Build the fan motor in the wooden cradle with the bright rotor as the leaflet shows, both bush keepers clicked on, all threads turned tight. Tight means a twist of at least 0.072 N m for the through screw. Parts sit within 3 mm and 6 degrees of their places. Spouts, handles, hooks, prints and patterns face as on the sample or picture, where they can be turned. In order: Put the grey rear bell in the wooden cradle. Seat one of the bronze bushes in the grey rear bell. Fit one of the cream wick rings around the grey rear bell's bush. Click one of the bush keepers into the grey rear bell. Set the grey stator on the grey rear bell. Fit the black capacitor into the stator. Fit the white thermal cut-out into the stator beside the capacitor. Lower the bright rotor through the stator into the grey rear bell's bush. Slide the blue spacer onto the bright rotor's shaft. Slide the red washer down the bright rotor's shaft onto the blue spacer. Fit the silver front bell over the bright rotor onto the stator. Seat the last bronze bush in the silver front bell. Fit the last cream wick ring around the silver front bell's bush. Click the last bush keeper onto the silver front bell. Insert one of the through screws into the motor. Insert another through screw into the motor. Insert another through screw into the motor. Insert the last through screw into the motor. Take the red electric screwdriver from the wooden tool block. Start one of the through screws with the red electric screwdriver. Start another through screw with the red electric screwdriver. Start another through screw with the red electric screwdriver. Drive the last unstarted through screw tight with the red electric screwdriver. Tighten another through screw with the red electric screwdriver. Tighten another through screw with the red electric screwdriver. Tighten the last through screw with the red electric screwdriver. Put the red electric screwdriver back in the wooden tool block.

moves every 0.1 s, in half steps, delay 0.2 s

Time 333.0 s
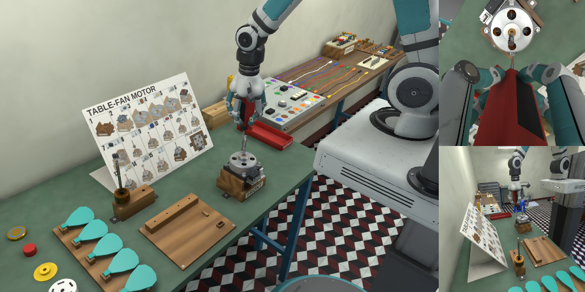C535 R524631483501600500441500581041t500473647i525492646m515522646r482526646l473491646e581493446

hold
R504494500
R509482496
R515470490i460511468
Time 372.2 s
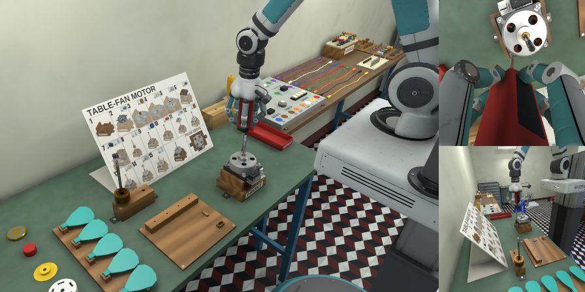C535 R524634483500600500411500545041t500473647i525492646m516522646r482525646l473491646e579494447

R504506500
hold
hold
R504506500
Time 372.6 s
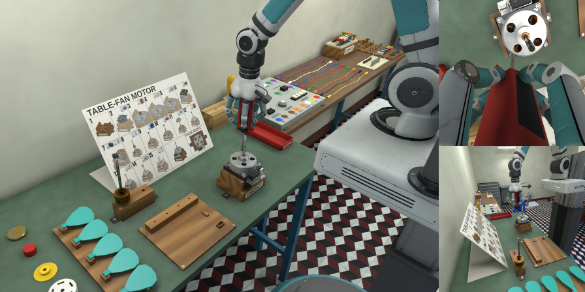C535 R524634483500600500411500545041t500473647i525492646m516522646r482525646l473491646e579494447

hold
hold
R504506500
hold
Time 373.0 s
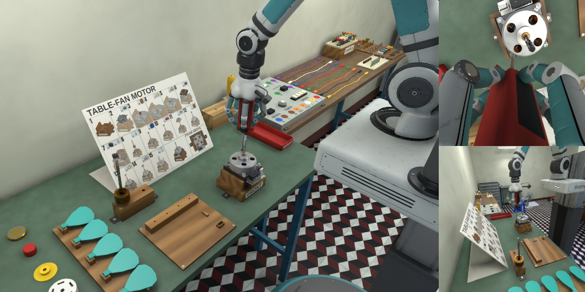C535 R524634483500600500411500545041t500473647i525492646m516522646r482525646l473491646e579494447

R504506500
hold
hold
hold
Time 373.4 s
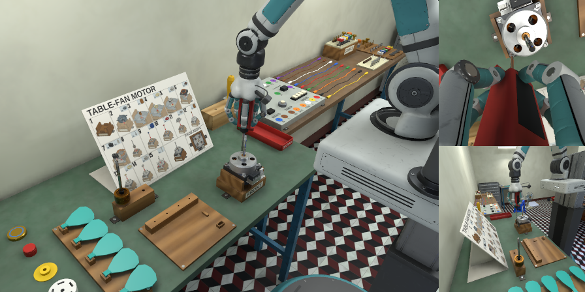C535 R524634483500600500411500545041t500473647i525492646m516522646r482525646l473491646e579494448

R504506500
hold
R504506500
hold
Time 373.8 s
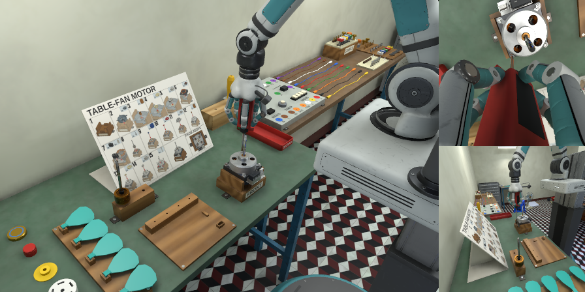C535 R524634483500600500411500545041t500473647i525492646m516522646r482525646l473491646e579494448

Ri460512467m483467475
hold
hold
hold
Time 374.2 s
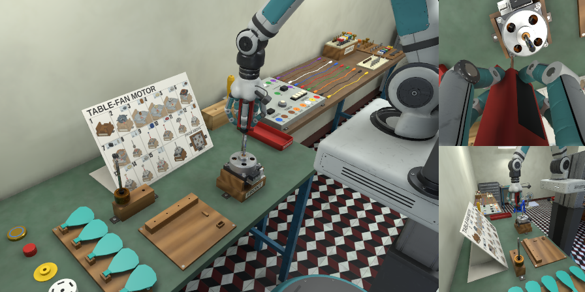C535 R524634483500600500411500545041t500473647i525492646m516522646r482525646l473491646e579494448

R504506500
hold
R504506500
hold
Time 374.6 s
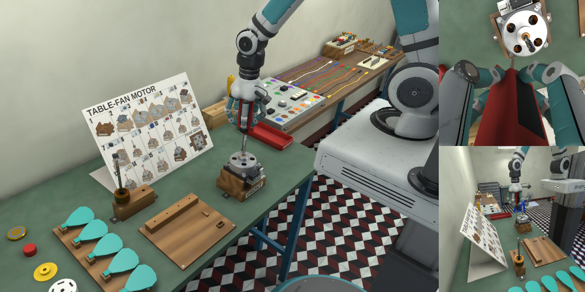C535 R524635483500600500411500545041t500473647i525492646m516522646r482525646l473491646e579494448

hold
hold
Ri462513471m476467471r523467473l538513472
hold
